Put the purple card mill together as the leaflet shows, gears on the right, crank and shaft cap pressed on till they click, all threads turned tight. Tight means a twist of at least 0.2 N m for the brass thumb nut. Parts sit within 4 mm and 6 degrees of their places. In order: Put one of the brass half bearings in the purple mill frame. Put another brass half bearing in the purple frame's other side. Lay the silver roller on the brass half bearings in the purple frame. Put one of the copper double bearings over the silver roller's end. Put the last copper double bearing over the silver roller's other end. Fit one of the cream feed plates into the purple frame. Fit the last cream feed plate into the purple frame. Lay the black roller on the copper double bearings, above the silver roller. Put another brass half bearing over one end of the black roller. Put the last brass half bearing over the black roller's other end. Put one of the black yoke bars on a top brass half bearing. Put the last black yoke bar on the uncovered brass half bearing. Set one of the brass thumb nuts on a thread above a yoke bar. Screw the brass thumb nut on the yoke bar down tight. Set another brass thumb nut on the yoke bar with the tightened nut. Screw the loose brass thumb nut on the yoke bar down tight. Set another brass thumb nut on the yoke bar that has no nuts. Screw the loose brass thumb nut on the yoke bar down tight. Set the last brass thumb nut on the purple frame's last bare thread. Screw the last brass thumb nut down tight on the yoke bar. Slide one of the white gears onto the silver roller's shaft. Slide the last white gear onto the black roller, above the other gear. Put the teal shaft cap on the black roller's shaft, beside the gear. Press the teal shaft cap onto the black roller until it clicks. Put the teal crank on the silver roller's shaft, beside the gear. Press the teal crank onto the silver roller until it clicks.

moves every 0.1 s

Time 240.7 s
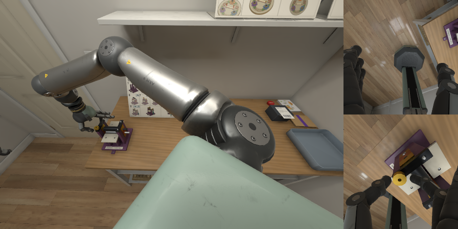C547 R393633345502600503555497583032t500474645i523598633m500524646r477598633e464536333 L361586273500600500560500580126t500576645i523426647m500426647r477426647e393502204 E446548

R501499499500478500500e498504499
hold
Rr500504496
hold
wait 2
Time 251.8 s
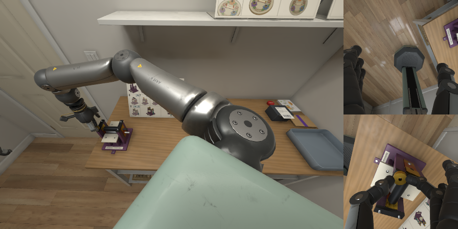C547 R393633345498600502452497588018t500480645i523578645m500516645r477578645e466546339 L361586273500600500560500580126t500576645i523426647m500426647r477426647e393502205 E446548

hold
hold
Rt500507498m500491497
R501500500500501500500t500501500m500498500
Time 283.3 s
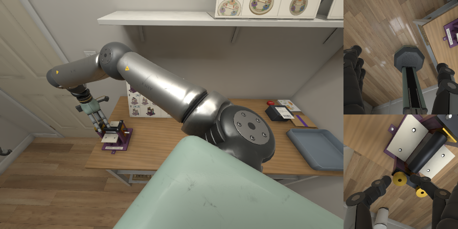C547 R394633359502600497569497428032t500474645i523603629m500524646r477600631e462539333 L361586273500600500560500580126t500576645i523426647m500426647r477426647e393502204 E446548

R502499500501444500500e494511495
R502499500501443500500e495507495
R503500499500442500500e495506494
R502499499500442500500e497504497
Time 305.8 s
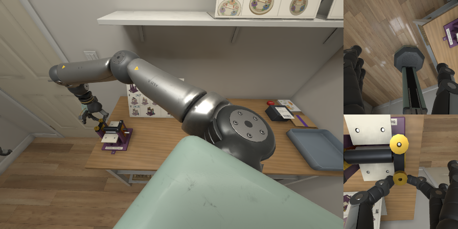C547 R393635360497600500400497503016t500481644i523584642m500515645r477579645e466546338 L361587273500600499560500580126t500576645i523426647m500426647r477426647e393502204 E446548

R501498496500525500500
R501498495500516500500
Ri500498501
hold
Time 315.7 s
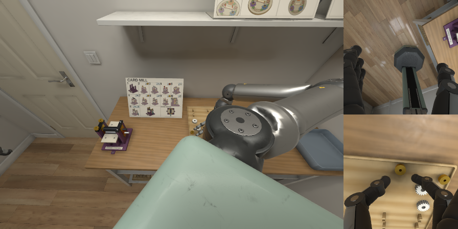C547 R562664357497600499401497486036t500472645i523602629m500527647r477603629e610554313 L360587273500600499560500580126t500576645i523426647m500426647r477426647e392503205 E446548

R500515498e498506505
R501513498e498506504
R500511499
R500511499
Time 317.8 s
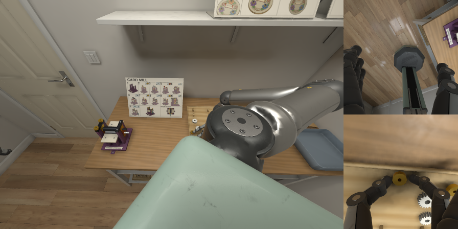C547 R562673357497600499401497486028t500476645i523602629m500521647r477603629e609557316 L360586273500600499560500580126t500576645i523426647m500426647r477426647e392503205 E446548

Rt500504500m500495500
Rt500504500m500495500
Rt500502499m500495498
Rt500508498i500496503m500486495r500496504
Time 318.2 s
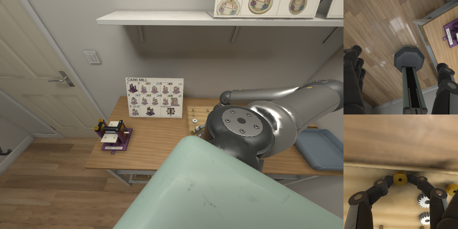C547 R562672357497600499401497486022t500478645i523602629m500518647r477602629e609557316 L360586273500600499560500580126t500576645i523426647m500426647r477426647e392503205 E446548

Rt500513495i500494505m500478490r500494505
Rt500515494i500494505m500477489r500494505
Rt500517494i500494505m500477490r500494505
Rt500516494i500494505r500494505
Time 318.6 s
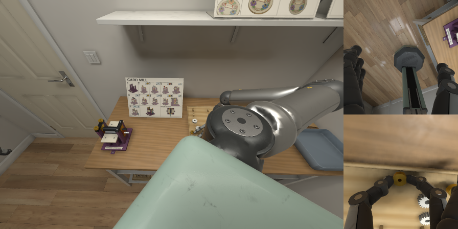C547 R562673357497600499401497486019t500479644i523595635m500516646r477596635e609557316 L360586273500600499560500580126t500576645i523426647m500426647r477426647e392503205 E446548

R500497498i500493505r500493505
R500488498i500493504r500494504
R498478499500498500500i500493504
R486474500500489500500i500493504r500495503e498495504
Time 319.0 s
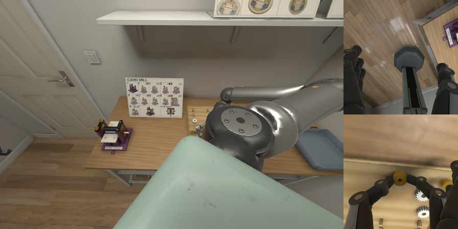C547 R562668357497600499401497484019t500479644i523588640m500516646r477589639e610555314 L360586273500600499560500580126t500576645i523426647m500426647r477426647e392503205 E446548

R471475501500478500500i500493504r500495503e493499517
R455479502500467499500i500493504r500495503e484501534
R445482503500459499500e475502545
R440482503500455500500i500496502r500497501e469502549
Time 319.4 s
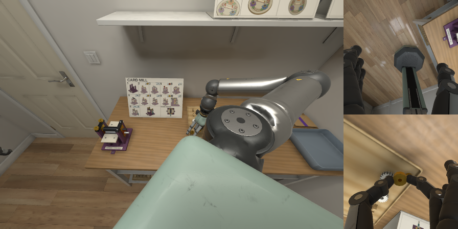C547 R541658358498600498424497435019t500479644i523580644m500516646r477584642e603556327 L360587273500600499560500580126t500576645i523426647m500426647r477426647e392503205 E446548

R440482501500455500500e464503548
R441483499500456500500r500498501e459504547
R441483498500456500500r500496502
R441483496499455500500
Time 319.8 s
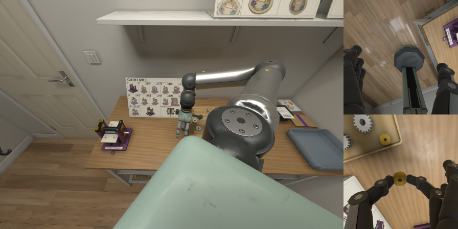C547 R515650359500600497483497401019t500479644i523578645m500516646r477581644e586557347 L361586273500600499560500580126t500576645i523426647m500426647r477426647e392503205 E446548

R441484495499456500500
R440485493500456500500
R440485491500456500500
R441486490500456500500e436493524
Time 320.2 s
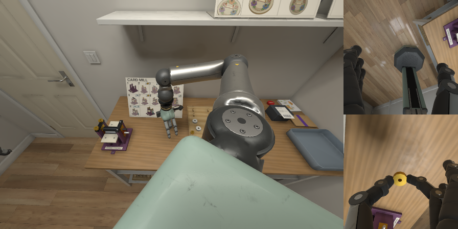C547 R489644356502600497548496413019t500479644i523578645m500516646r477579645e562557362 L361586273500600499560500580126t500576645i523426647m500426647r477426647e393503205 E446548

R440485490500455500500e432480518
R440485490501455500500e430470512
R441485490501456501500e432464503
R441485491500455501500e433458495
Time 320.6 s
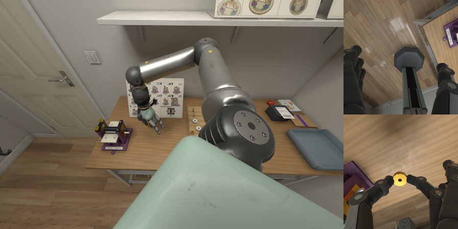C547 R463638353503600499593497463019t500479644i523578645m500516646r477579645e532545367 L361586273500600499560500580126t500576645i523426647m500426647r477426647e393502204 E446548

R443485492500456500500e435465489
R442485491500456500500e437477485
R442485490500455501500
R444485489500456501500
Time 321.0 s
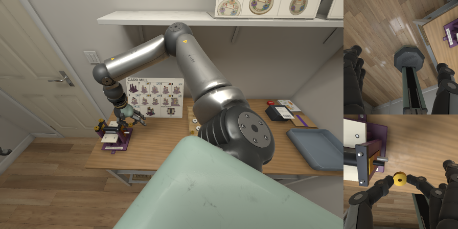C547 R437632350504600501595496530019t500479644i523578645m500516646r477579645e506534361 L361586273500600499560500580126t500576645i523426647m500426647r477426647e393503205 E446548

R447485486500458501500
R460487484501466501500
R475490485501477501500
R489494491500488500500
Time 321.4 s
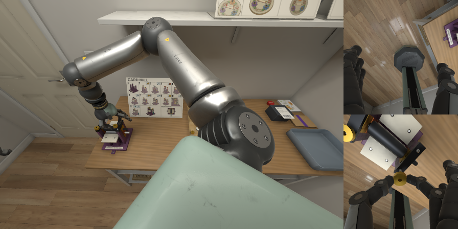C547 R422627344503600503573496568019t500479644i523578645m500516646r477579645e490529353 L361586273500600500560500580126t500576645i523426647m500426647r477426647e394502205 E446548

hold
R502499500500500501500
hold
hold
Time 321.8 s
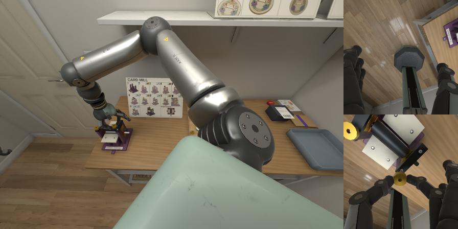C547 R421627344502600502572497569019t500479644i523578645m500516646r477579645e489529352 L361586273500600499560500580126t500576645i523426647m500426647r477426647e393502204 E446548

hold
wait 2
R502500499
hold
hold
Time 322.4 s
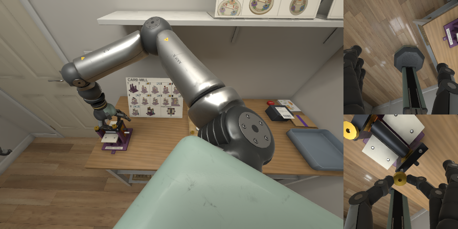C547 R422627343502600502572497569019t500479644i523578645m500516646r477579645e489529353 L361586273500600500560500580126t500576645i523426647m500426647r477426647e393502204 E446548

hold
R503507501
R505515502499500500500
R504512501
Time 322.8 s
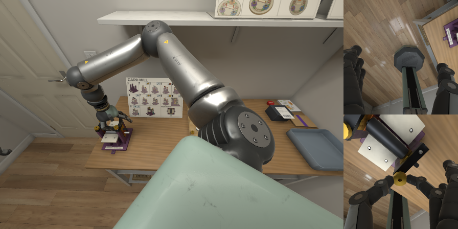C547 R423631344502600502572497569019t500479644i523578645m500516646r477579645e489531354 L361586273500600500560500580126t500576645i523426647m500426647r477426647e393502205 E446548

R502503501500500500500
hold
hold
R501500498
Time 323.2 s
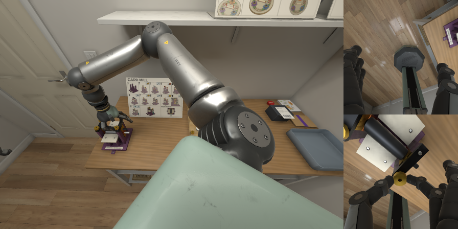C547 R423632344502600502572497569019t500479644i523578645m500516646r477579645e489532354 L361586273500600500560500580126t500576645i523426647m500426647r477426647e393502204 E446548

R501501499
R501502499
R501503500
R501503499
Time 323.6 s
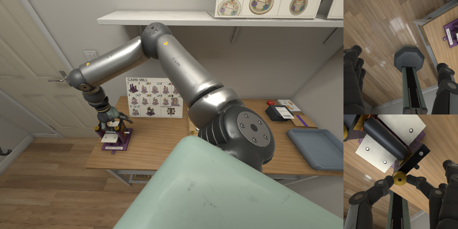C547 R423633344502600502572497569019t500479644i523578645m500516646r477579645e489532354 L361586273500600500560500580126t500576645i523426647m500426647r477426647e393502204 E446548

R501502499500504500500t500516494i500499500m500479491r500499500
R501501499500524500500e496505499
R501501499500546500500
R501501499499557500500
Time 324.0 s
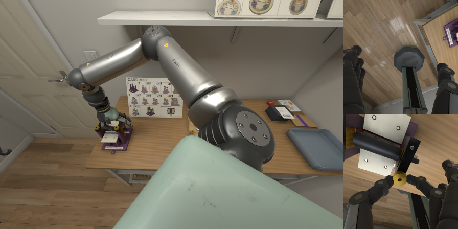C547 R422633344503600500596497529019t500480644i523577645m500516646r477578645e489534355 L361586273500600500560500580126t500576645i523426647m500426647r477426647e393502205 E446548

R501501500499558500500e499506501
R501501500500558500500
R501500500500559500500e501505502
R502500500500559500500e501502501
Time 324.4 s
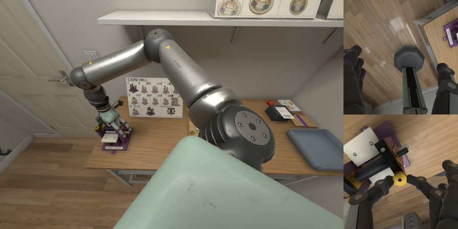C547 R422633344502600498584497445019t500480644i523577645m500516646r477578645e490537356 L361586273500600500560500580126t500576645i523426647m500426647r477426647e393502205 E446548

R502501500500559500500
R502501500500558500500e503505503
R502500500499559500500e501501501
R502500500500558500500
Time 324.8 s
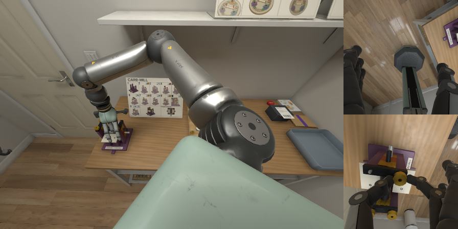C547 R422633344499600497511497401019t500480644i523577645m500516646r477578645e492537357 L361586273500600500560500580126t500576645i523426647m500426647r477426647e393502205 E446548

R502500500500558500500e502504502
R502501500500559500500e501502501
R502500500500559500500e501502501
R503500500499558500500e500500500
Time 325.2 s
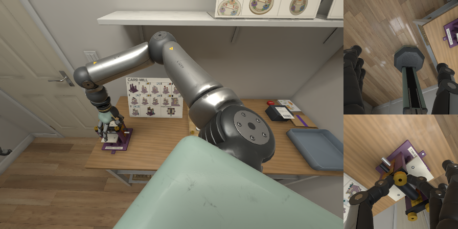C547 R422633344498600499430498428019t500480644i523577645m500517646r477578645e493539358 L361586273500600500560500580126t500576645i523426647m500426647r477426647e393502204 E446548

R502500500499558500500e498500499
R502500499500558500500e497498498
R502500499500558500500e497498498
R502500499500557500500e495498497
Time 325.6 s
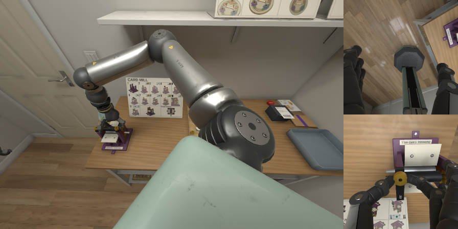C547 R422633345497600501400497508019t500481644i523577645m500517646r477578645e493537357 L361586273500600500560500580126t500576645i523426647m500426647r477426647e393502204 E446548

R502500499500558500500
R502500499500558500500e495507499
R502500499500554500500e495499497
R502500499500534500500
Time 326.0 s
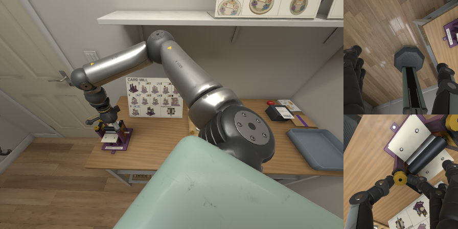C547 R422633344499600503437497577018t500481644i523577645m500517646r477578645e491538357 L361586273500600500560500580126t500576645i523426647m500426647r477426647e393502204 E446548

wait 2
R501500499500500500500
hold
Rt500511496m500482493
Rt500504499m500494498
Rt500499500m500500501
Rm500501500
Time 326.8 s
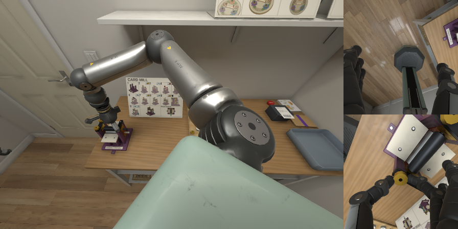C547 R422633344500600503440497580021t500480644i523577645m500519647r477578645e491538357 L361586273500600500560500580126t500576645i523426647m500426647r477426647e393502205 E446548

R501500500500496501500t500499500
R500499499500477501500t500499500m500500499e500495499
R499497498500456501500t500497500m500502500
R499497498500446500500t500495500m500504500
